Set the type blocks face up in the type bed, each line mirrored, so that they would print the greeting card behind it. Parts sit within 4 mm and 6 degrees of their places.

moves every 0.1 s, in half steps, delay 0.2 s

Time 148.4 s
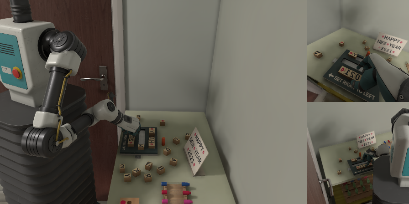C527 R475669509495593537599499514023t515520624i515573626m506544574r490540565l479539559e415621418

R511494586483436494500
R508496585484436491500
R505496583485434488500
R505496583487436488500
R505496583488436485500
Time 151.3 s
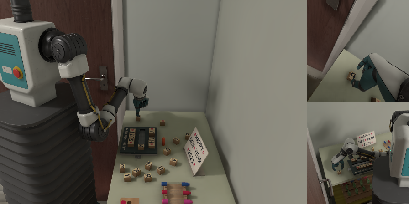C527 R480674558500600500505500600022t515522624i515573626m506544574r491540566l479539559e439643469

R498522501
R498514501
R498506501
hold
hold
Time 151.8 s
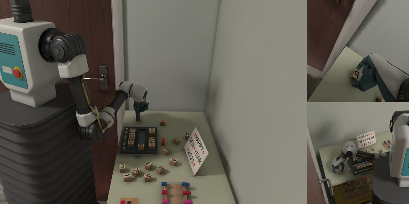C527 R480679558500600500505500600022t515522624i515573626m506544574r491540566l479539559e438643469

Rt500505500i500493500
hold
Rt500505500i500493500
Rt500504500i500493500
Rt500500499i500497500
Rt500505499i501493498m500500499r500500499
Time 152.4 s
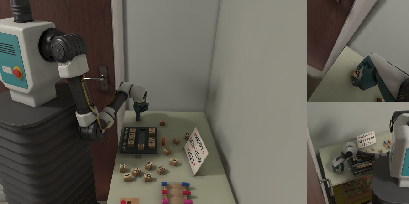C527 R480680558500600500505500600014t515526625i515567626m506544574r491540566l479539559e438643469

Rt501512497i502489496m500500497r500500497l500500498
Rt501516496i502486495
R498496501t502516496m500500497r500500497l501500497
R498490501m500500497r499500497l501501497
R500480500m500500497
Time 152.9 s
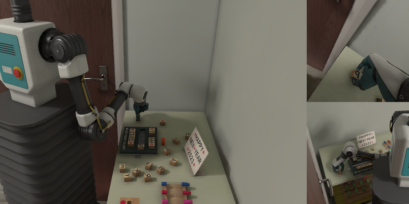C527 R480680558500600500505500600012t515527624i515564625m507544572r491540563l479539558e438643469

R502460495500504500500m500500497r500500497l500500498
R506446487500512500500m500500497r500501497l500500498
R511444466500530500500
R518452446500548500500m500500497r500501497l500501498
R523468430498560501500
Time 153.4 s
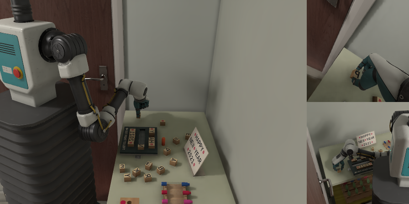C527 R481672556500600500511500599012t515527624i515564625m507544567r490541559l479539554e440642466

R525482424498566501500i502486496m500500497r500501498l500501498
R525494424498568501500
R527498424499568498500
R527500424499568498500t501515496m500501499r499501499l500501499
R527500424500568500500
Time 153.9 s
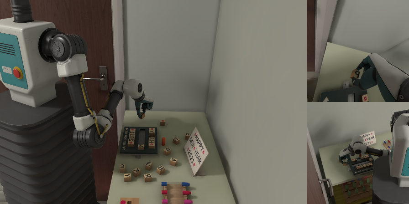C527 R487667539499600500558500581012t515527624i515564625m507544564r490542556l478541551e438639450

R527500424498568501500
R528498426498568501500
R527498428498566501500
R525500431498564501500
R523504440497556499500
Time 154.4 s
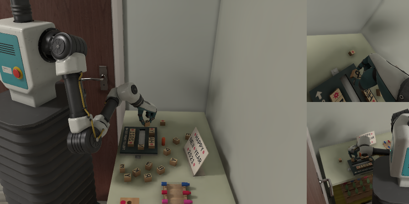C527 R494667521500600501593500538013t515527624i515564625m507545563r490543556l478542551e439635439

R517508453497544499500
R510512471498528501500
R505514485500516500500
R501510497
R498504501
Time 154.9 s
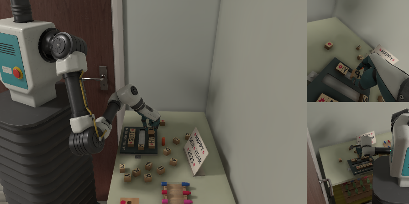C527 R499669508500600500600500501013t515527624i515564625m507545563r490543556l478542551e442632435

hold
hold
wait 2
R500498504
hold
R500498504
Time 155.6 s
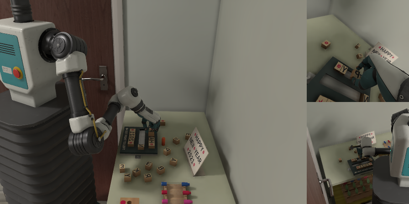C527 R499670508500600500600500499013t515527624i515564625m507545563r490543556l478542551e441632435

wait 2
R500498504
R501500504
R501502504
R501506504
R501510502
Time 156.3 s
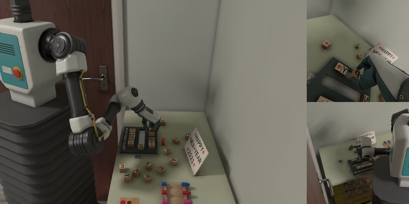C527 R499670509500600500600500499013t515527624i515564625m507545563r490543556l478542551e441633436

R499510503
R499510503
R499510503
R499510503
R499508503
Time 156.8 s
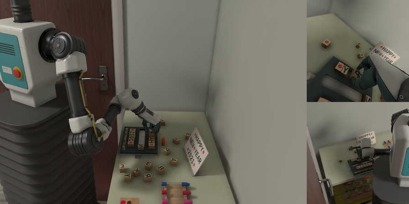C527 R500673509500600500600500499013t515527624i515564625m507545563r490543556l478542551e440633436

R499506503
R499506503
R498508501
R498508501
R498508501
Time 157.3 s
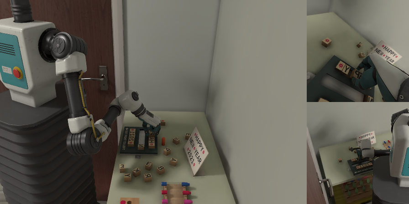C527 R500675509500600500600500499013t515527624i515564625m507545563r490543556l478542551e438634437

R498508501
R498508501
hold
hold
R499498503
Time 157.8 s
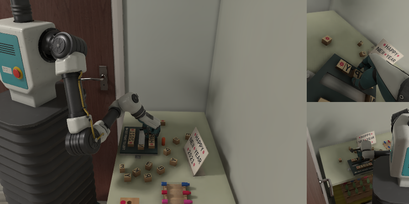C527 R500677508500600500600500499013t515527624i515564625m507545563r490543556l478542551e437634436

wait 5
Rt501508498i501493498
Rt500499500i500499500
Rt500498500i500502500
Rt500496500i500504500
Rt500495500i500508500m500500502r500499502l500499501
Rt500495500i500508500m500499506r500498506l501497503
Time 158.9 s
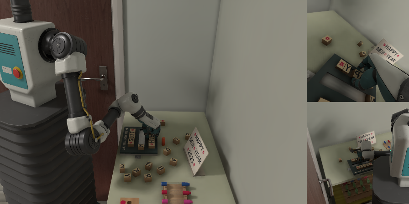C527 R500677508500600500600500499016t515525624i515565626m507545563r490543556l478542551e438634437

Rt500499500i500507500l501498505
Rm499500506r501498504
R499492503i500499500m499500506r500500505l500500502
R499484503l500501503
R503470503498504501500m500500502
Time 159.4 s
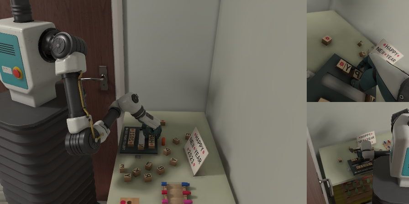C527 R500677508500600500600500499023t515521624i515574625m506544570r490540562l479539555e438634436

R509456501500510500500m500500501r500500502
R526454501502524499500m500500501l500500501
R548468497504542499500
R565484497504558499500
R573494496504564499500l501500501
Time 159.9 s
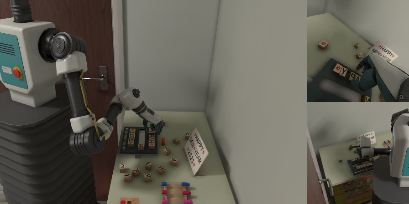C527 R503670508500600501599500489022t515522624i515573625m506544574r490540566l478540558e446633438

R576498497506566498500
R573498496506564498500l501499501
R566498495503560497500
R554500495503550497500
R538504499501536497500
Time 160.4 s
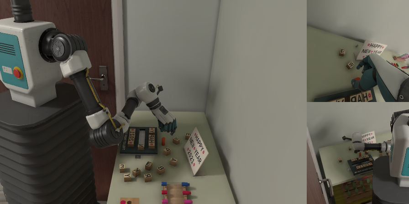C527 R521669507503600505580500440022t515522624i515573625m506544574r490540566l479539559e460632451

R523508500501522497500
R509508501499512498500
hold
hold
hold
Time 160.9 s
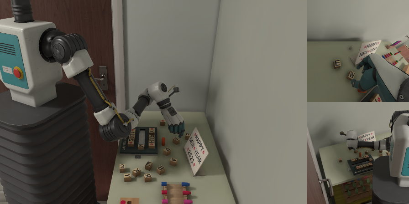C527 R528671506506600505564500423022t515522624i515573625m506544574r490540566l479539559e463632458

hold
R501504502
R503510501502500499500
R503520501
R502524499
R500528500
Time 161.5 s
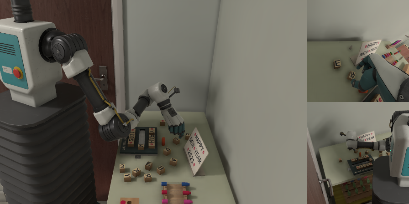C527 R529672506507600505564500423022t515522624i515573625m506544574r490540566l479539559e462633458

R498526501
R498522501500500500500
R498514501
hold
hold
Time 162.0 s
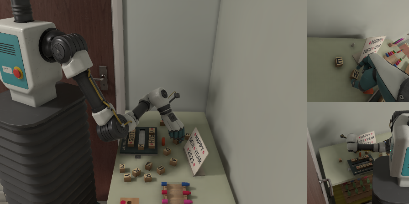C527 R529679506506600505564500423022t515522624i515573625m506544574r490540566l479539559e460634459

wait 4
R497496499
hold
hold
hold
Rt500504500i500495500
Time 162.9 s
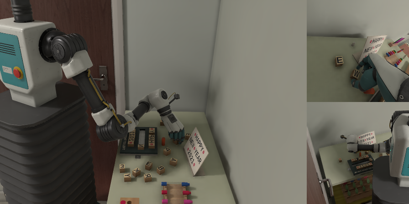C527 R529679506506600505564500423022t515522624i515573625m506544574r490540566l479539559e460634459

hold
Rt500504500i500495500
Rt500504500i500494500
Rt500504500
Rt500504500i500494500
Rt500504499i500495498r500500499
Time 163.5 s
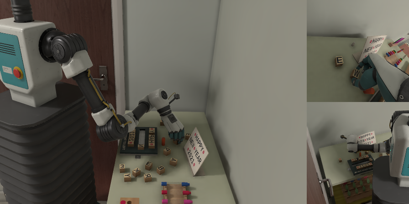C527 R529679506506600505564500423014t515526624i515567626m506544574r490540566l479539559e460634459

Rt501509498i502490497m500500497r500500497l500500498
Rt501514496i502486495
R498488501m500500497r500500497l501500497
R496478501t501515496i501486496m500500497r500500497
R489458500500494500500i502486496m500500497r500500497l501501497
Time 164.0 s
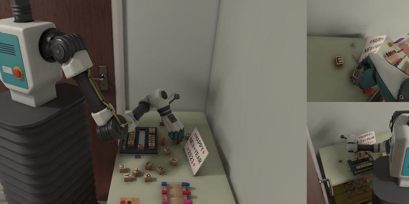C527 R529679506506600505564500423012t515527624i515564625m506544571r490540563l479539557e460634459

R478444498500486500500m500500497r500500497
R448440492500468500500
R418452486500452500500m500500497r500501497l500500498
R393468482500438500500
R384484481500432500500
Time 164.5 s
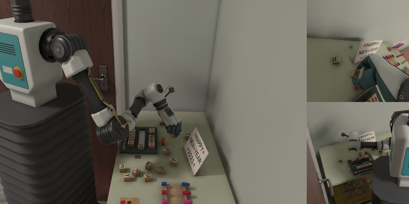C527 R520668504505600506577500436012t515528624i515565625m506544567r490540560l479540554e460631447

R383494484500430500500m500500497r500501498l500501498
R387498484500434500500
R404502489500444500500
R422508491500454500500m500501499r499501499l500501499
R450512497500470500500
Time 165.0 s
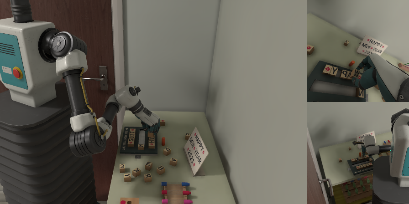C527 R494667500502600508599500485012t515528624i515565625m506544563r490541557l479541551e440625424

R472514500501484502500
R491510503501494502500
R497506503
R499500503
hold
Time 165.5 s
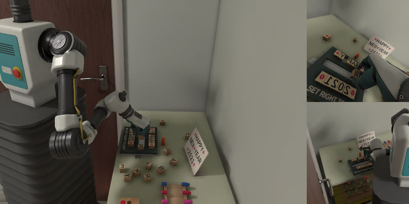C527 R487669499500600508600500500012t515528624i515565625m506545563r490542556l478542551e431624420

hold
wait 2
R500498504
R500500506
hold
hold
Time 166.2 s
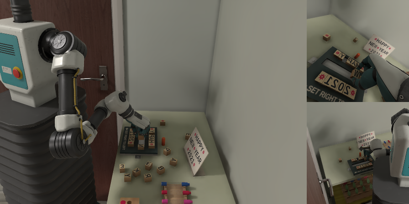C527 R487670499500600508600500500012t515528624i515565625m506545563r490542556l478542551e431624420

R499496503
hold
R499498503
R499500503
R501504504
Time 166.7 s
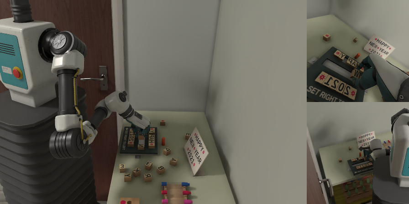C527 R487670499500600508600500500012t515528624i515565625m506545563r490542556l478542551e431624421

R500506504
R500510504
R499510503
R499512503
R499510503
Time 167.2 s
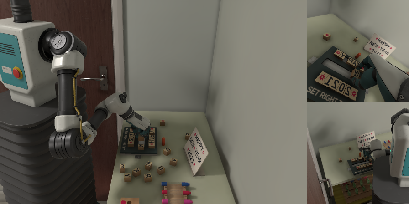C527 R487672499500600508600500500012t515528624i515565625m506545563r490542556l478542551e430625421

R497510503
R499508503
R499508503
R499506503
R499506503
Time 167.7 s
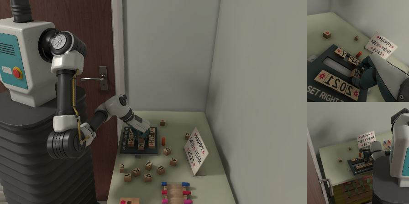C527 R487675499500600508600500500012t515528624i515565625m506545563r490542556l478542551e429625422

R499506503
R499508503
R499510503
R499508503
hold
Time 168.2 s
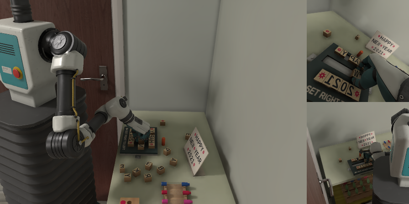C527 R487677499500600508600500500012t515528624i515565625m506545563r490542556l478542551e427626422

hold
Rt501511497i502490497r500501500
Rt500504499i500496499
Rt500499500i500501500r500499500
Rt500497500i500503500r500499500
Rt500496500i500505500
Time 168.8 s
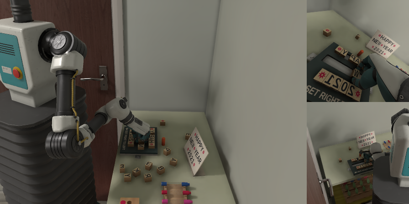C527 R487677499500600509600500499013t515527624i515565625m506545563r490543556l478542551e427626423

hold
hold
hold
R499496503
R499490503i500501500
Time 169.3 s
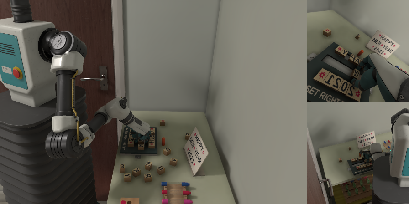C527 R487678499500600508600500499019t515523624i515569625m506545563r490542556l478542551e427626423

R500480504
R504462511498500501500m500499505r500500503l500499504
R511450524m500499506r500499503l500499503
R526458552498500501500m500500506r500499507l501498506
R541476581496500500500m500500506l500500503
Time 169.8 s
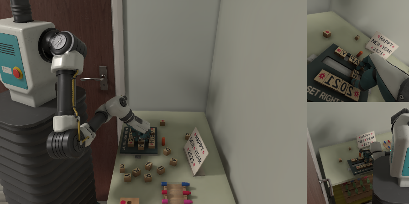C527 R488673500499600508600501500020t515523624i515570625m506544565r490541558l478541553e431626423

R552490600494500500500m500500502l500500503
R556494609494500500500m500500502r500500502l500500502
R558496609496500500500m500500502r500500502
R557496607495498498500m500500503r500500502
R555498603495498498500l501500501
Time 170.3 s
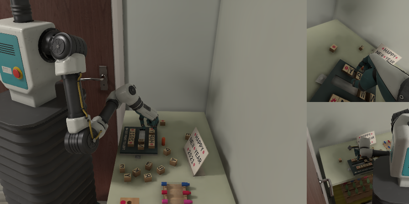C527 R499669520499600504600501499020t515523624i515571625m506544571r490540564l478540558e437640453

R552498598496500500500r500500501
R542500585496500500500
R535500570l500499501
R521506545
R514508525499500498500
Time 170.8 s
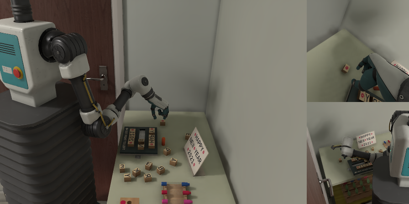C527 R511669543499600500600501500020t515523624i515571625m506544574r490540566l479540559e442642481

R503506509
hold
hold
hold
hold
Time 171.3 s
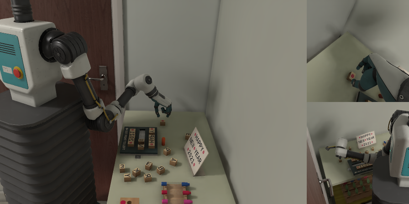C527 R514671548500600499600500500020t515523624i515571625m506544574r490540566l478539560e443641484

hold
R497496497
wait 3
R500504500t500499500i500501500
R499510498
R499520498
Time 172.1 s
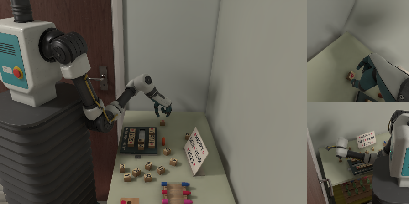C527 R514671547500600500600500500020t515523624i515571625m506544574r490540566l478539560e443641484

R499524498
R497528499
R497526499
R498522501
R498512501
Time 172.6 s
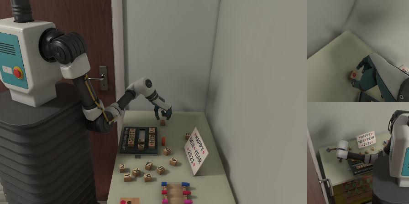C527 R514677547500600499600500500021t515522624i515572625m506544574r490540566l478539560e442642483

R498506501
hold
hold
hold
Rt501505500i500496500
